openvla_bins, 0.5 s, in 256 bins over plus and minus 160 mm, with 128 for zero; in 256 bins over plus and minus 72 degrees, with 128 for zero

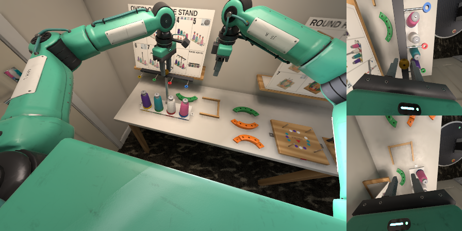R 201 -211 541, -1 59 81, -26 78 -57, 39. L -36 -219 570, 0 59 81, -55 67 -49, 35. Base. Camera 584, 0 -58 -81

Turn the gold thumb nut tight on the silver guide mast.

128 128 128 128 128 128 89 128 128 128 127 104 95 80 128 128 128
